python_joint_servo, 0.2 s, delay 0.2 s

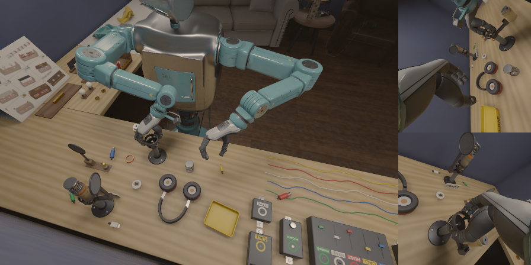R joints 110 -1 -108 99 80 -102 148, 443 -10 152, 0 0 -100, 64 -76 -1, 54, tips 14 11 124, 22 80 125, 3 81 126. L joints 99 80 -87 123 90 -42 -25, 487 268 231, 39 2 -92, -44 88 -17, 42, tips 15 -18 125, 21 -75 126, 4 -76 125. Torso joints 284. Base. Camera 834 302 823, -58 -15 -80, -26 97 0
right.servo_j([1.922, -0.020, -1.879, 1.731, 1.393, -1.779, 2.585])
right.gripper.move(0.054)
right.move_thumb(0.014, 0.011, 0.124)
right.move_index(0.022, 0.080, 0.125)
right.move_middle(0.003, 0.081, 0.126)
left.servo_j([1.723, 1.390, -1.518, 2.145, 1.566, -0.737, -0.432])
left.gripper.move(0.042)
left.move_thumb(0.015, -0.018, 0.125)
left.move_index(0.021, -0.075, 0.126)
left.move_middle(0.004, -0.076, 0.125)
torso.move(0.284)
base.move(0.000, 0.000, 0.000)

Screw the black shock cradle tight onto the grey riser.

right.servo_j([1.991, 0.152, -1.942, 2.017, 1.111, -1.482, 2.148])
right.gripper.move(0.065)
right.move_thumb(0.014, 0.007, 0.124)
right.move_index(0.022, 0.087, 0.125)
right.move_middle(0.004, 0.087, 0.126)
left.move_middle(0.005, -0.076, 0.125)
